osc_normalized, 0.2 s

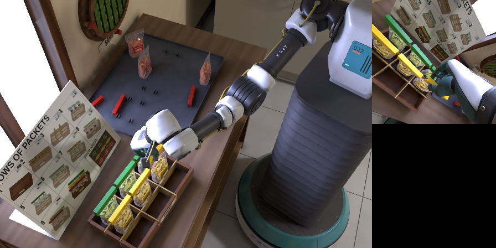R 592 -372 987, -21 19 -96, 25 -94 -24, 8, tips 17 36 125, 22 61 124, 2 58 121, -10 40 66, -22 39 59. Base. Camera 1025 92 2044, -46 -35 -82, -61 79 0

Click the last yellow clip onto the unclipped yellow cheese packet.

[0.001, 0.007, -0.059, 0.006, -0.030, 0.014, 0.99, 0.000, 0.000, 0.000, 0.000, 0.000, 0.000, 0.000, 0.000, 0.000, 0.000, 0.000, 0.000, 0.000, 0.000, 0.000, 0.000, 0.000, 0.000]
